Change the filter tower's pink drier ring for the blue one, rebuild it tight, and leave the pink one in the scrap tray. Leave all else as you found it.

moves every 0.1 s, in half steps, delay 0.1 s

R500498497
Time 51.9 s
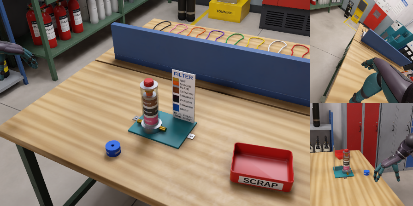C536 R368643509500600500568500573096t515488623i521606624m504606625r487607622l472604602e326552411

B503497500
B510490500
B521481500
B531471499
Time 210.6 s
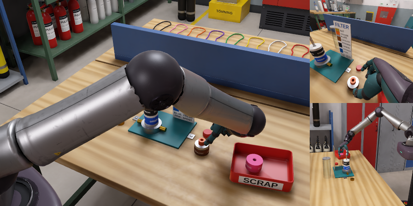C536 R534672444454586519539500592039t515510624i515583626m506544574r490540566l479539559e494574369

hold
hold
hold
hold
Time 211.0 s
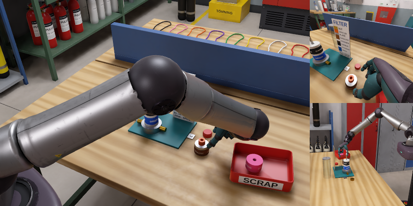C536 R535673444454586519539500592039t515510624i515583626m506544574r490540566l479539559e494575369

R488516504
R480534508
R470552511
R466558513e508526510
R470554511
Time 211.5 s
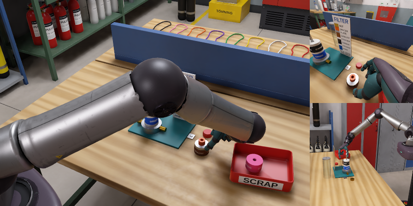C536 R532678445454586519539500592039t515510624i515583626m506544574r490540566l479539559e495578369

R474544509
R481530506
R488518504
hold
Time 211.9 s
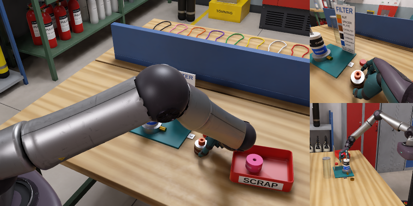C536 R529685446454586519539500592039t515510624i515583626m506544574r490540566l479539559e496580370

hold
hold
Rt500506500i500495500
Rt500512500i500489500
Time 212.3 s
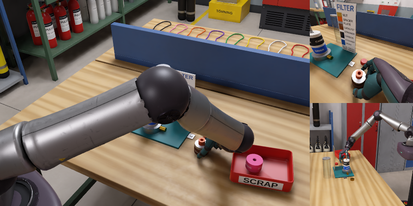C536 R528686446454587519539500592038t515511624i515582626m506544574r490540566l479539559e496581370

Ri500489500
Rt500510500i500489500
Rt500500499i500497499
Rt501504499i501493498m500500498r500500498l500500499
R497496500t501506499i501492498m500500497r500500497l501500497
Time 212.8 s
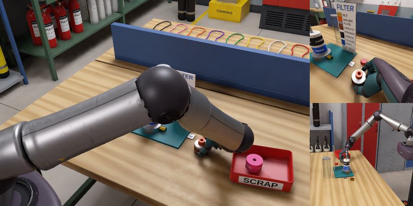C536 R528686446454587519539500592027t514517624i515574626m506544574r490540566l479539559e496581370

R496478502t501509499i501492499m500500497
R491454506m500500497r500500497l501501497
R477422518m500500497r500500497
R459400530m500500497l500500498
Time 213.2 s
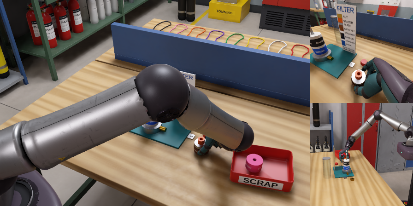C536 R528682447454586519539500592026t515518624i515573625m506544570r491540562l479540556e495576370

R444384542m500500497r500500497l500500498
R432380548
R425378552m500500497r499501498l500501498
R421378554
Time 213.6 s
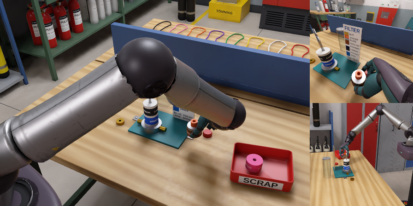C536 R520665453454587520539500592026t515518624i515573625m506544567r491540559l479540554e487562371

R419380553
R416380554m500501498r500501499l500501499
R413382554
R411388555
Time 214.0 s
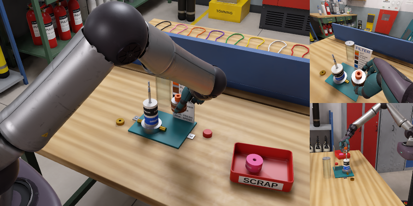C536 R508647461454587520539500592026t515518624i515573625m506544564r490541558l478541552e475548373

R406406561r500501499
R405430566
R420462559
R439488545
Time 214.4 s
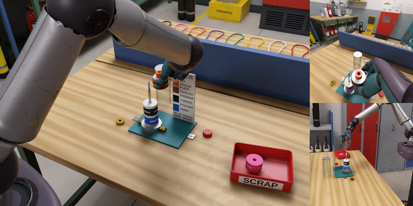C536 R494633471454587519539500592027t515518624i515573625m506545563r490542557l478542552e465540376

R461502529
R476506517
hold
R492504504
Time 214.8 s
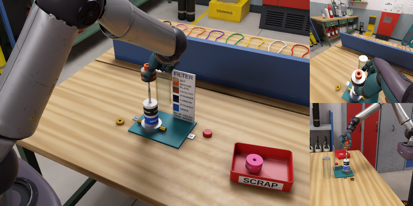C536 R488632476454587519539500592027t515518624i515573625m506545563r490542557l478542552e464540378

hold
hold
hold
R502510501
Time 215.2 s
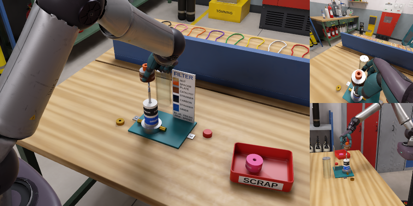C536 R487633476454587519539500592027t515518624i515573625m506545563r490542557l478542552e464540378

R504522501
R504532501
R503536500
R500540500
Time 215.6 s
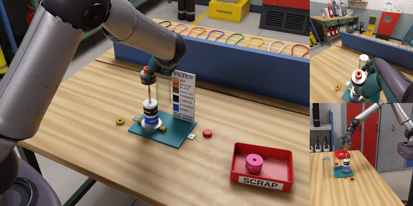C536 R488637476454586519539500592027t515518624i515573625m506545563r490542557l478542552e466542379

R499544502
R499546502
R499548502e522522510
R500550500
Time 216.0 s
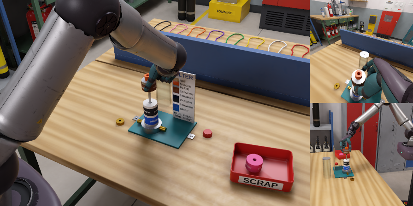C536 R488644476454586519539500592027t515518624i515573625m506545563r490542557l478542552e470546380

R498554499
R497554500
R497548500
R497540500
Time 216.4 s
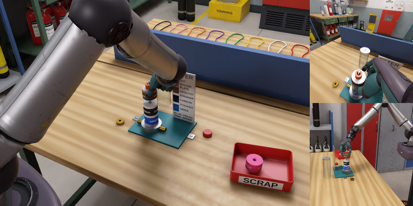C536 R488652476454586519539500592027t515518624i515573625m506545563r490542557l478542552e475550381

R500532500
R498522499
hold
hold
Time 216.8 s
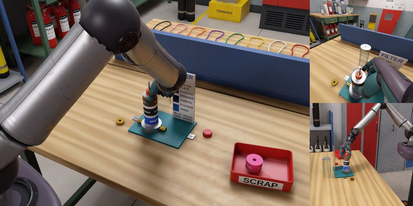C536 R488656476454586519539500592027t515518624i515574625m506545563r490542557l478542552e477553381

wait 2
Rt500506499i501494499
R499496502t500502500i500498500
Rt500499500i500501500
R500492500t500497500i500503500
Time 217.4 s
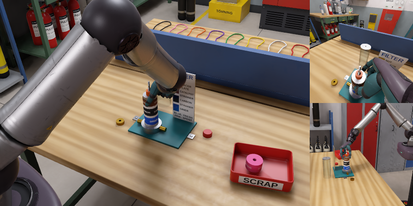C536 R488656476454586519539500592028t515517624i515574626m506545563r490542557l478542552e477553381

R508478496t500495500i500505500
R519462491t500492500i500509500m500499505r500499502l500500502
R525452486500500497500t500495500i500507500m500498507r500498506l501498505
R527446479498496496500m500499507l500499504
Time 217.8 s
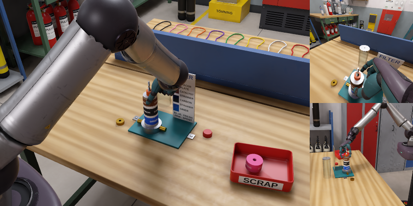C536 R491652475454587519539500592038t515510624i515583626m506543568r490541559l478541554e475550380

R519434479497492493500m500500506
R507422480497488490500t501507500i500495500m500501504r500500504l500499504
R480414493495484487500t501506500
R452414510494480484500t500505500i500495500m500500501
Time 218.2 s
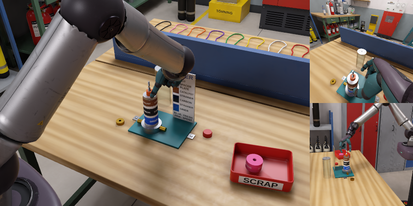C536 R493641472457589516534500594033t515514624i515580626m506544574r490540565l478539559e469544379

R422434531494476481500t500503500i500495500r500500501
R403462544493474478500t500501500i500497500
R393504552494470477500t500506499i500493499m500500498r500500498l501500498
R390540553496468475500t500501500i500497500m500500501r499500500l501500500
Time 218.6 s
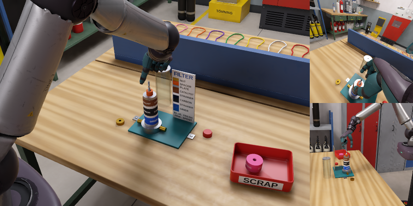C536 R480633477466594507521500598027t515518624i515575625m506543574r490540565l479539559e459538382

R398574548497466473500t500506499i500494499m500500499r500500499l500500499
R410596542498466472500t500499500i500503500m500500501r500500501l500500501
R424612532499466470500
R436622526501466471500r500500501
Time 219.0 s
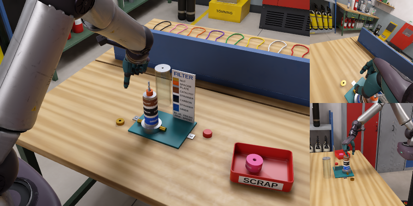C536 R466647484479598501503500600024t515520624i515574625m506543574r490540566l479539559e459541391

R447630519502468472500
R456632513503470475500
R466630510503474478500
R474622506504476481500
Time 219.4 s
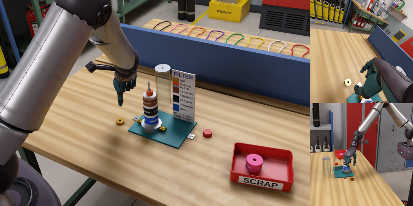C536 R460667487493600499487500599026t515518624i515575625m506543574r490540566l479539560e465552400

R483598503503482485500
R490570500502488490500
R496542499
R497524500
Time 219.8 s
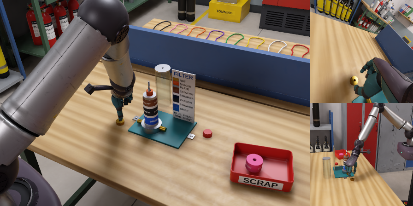C536 R458680487499600500479500598026t515518624i515575625m506543574r490540566l479539560e471561404

hold
R498506499
R498502499
hold
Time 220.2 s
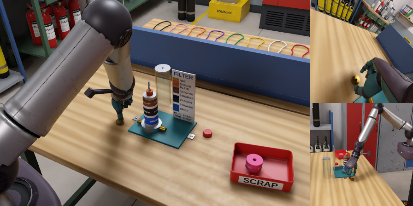C536 R458682487500600500478500598026t515518624i515575625m506543574r490540566l479539560e471562405

hold
R500512500
R500524500
R500530500
R498528499
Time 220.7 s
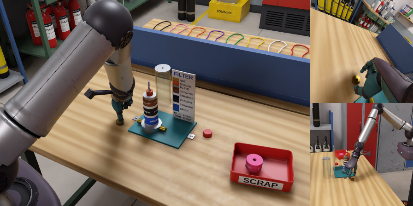C536 R458684487500600500479500598026t515518624i515575625m506543574r490540566l479539560e473564406

R500520497
R501514498
hold
hold
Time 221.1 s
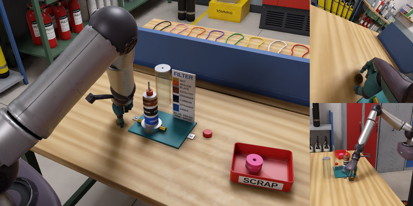C536 R458687487500600500479500598026t515518624i515575625m506543574r490540566l479539560e474567406

hold
Rt500506500i500495500
Rt500512500i500489500
hold
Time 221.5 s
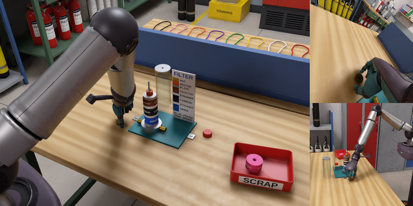C536 R458687487500600500478500598019t515524624i515572625m506543574r490540566l479539560e474567406

Rt500510500i500489500
Rt500501499i500497499
R498502499t501508498i502490497m500500498r500500498l500500498
Rt502515495i503483494m500500497r500500497
Rt502518494i503482494m500500497r500500497l501500497
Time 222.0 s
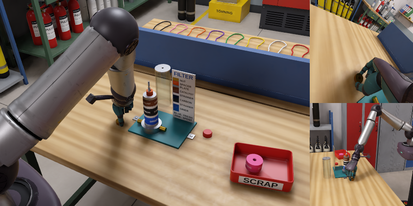C536 R458687487500600500479500598012t515528624i516566625m506544573r490540565l479539559e474567406

Rt502519494i502482494m500500497r500500497
Rm500500497r500500497l501501497
Rm500500497r500500497
Rm500500497r500500497l500500498
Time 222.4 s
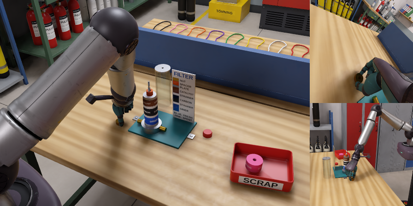C536 R458687487500600500478500598011t515529624i515566625m507544569r490540561l479540555e474567406

Rm500500497r500501497l500500498
hold
Rm500500497r500501498l500501498
hold
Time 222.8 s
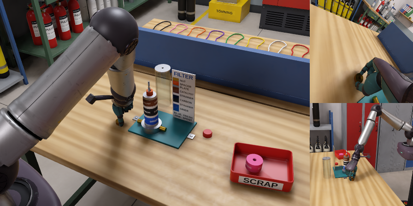C536 R458687487500600500478500598011t515529624i515566625m507544566r490541558l479540553e474567406

hold
Rm500501499r499501499l500501499
R500502500
hold
Rr500502499
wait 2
R500482500
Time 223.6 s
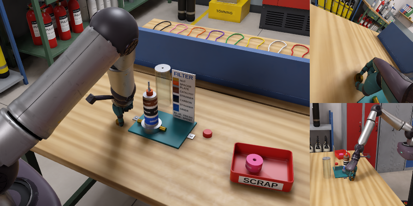C536 R458687487500600500478500598012t515529624i515566625m507545563r490543556l478542551e474567406

R501460498
R502426497501496498500
R503402492500490500500
R508382489500470500500e472426453
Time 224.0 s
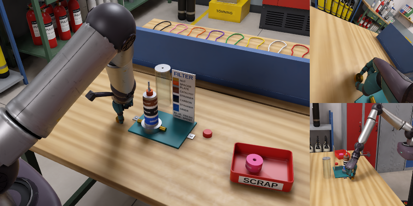C536 R458681487500600500478500597012t515529624i515566625m507545563r490543556l478542551e471560403

R513374485498446499500
R520368482500422500500
R527368479500404500500
R538372478500394500500
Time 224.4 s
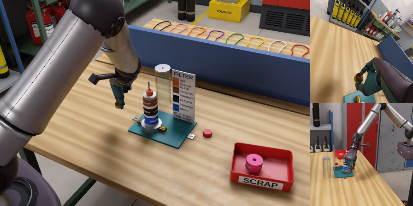C536 R460661485500600500451500587012t515529624i515566625m507545563r490543556l478542551e470552395

R550378477497388500500
R566386475497388500500
R582396477497390500500
R594420478499398502500
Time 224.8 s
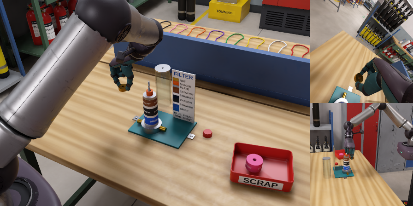C536 R468643481501600500411501546012t515529624i515566625m507545563r490543556l478542551e474556395

R600446479497412500500
R586476482497434500500
R565496484497454500500
R537506489
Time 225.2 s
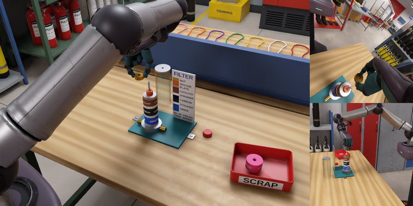C536 R483634478500600501400500502012t515529624i515566625m507545563r490543556l478542551e477567403

R520508492498486499500t500518495i503482495
hold
R503502500500496500500
R500500500500498500500
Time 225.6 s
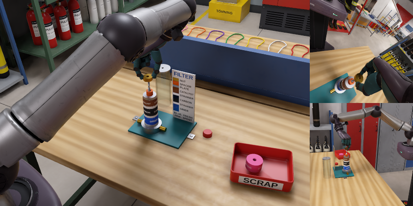C536 R486635477501600500400501494012t514529624i515566625m507545563r490543556l478542551e477569404

hold
Rt503518494
hold
hold
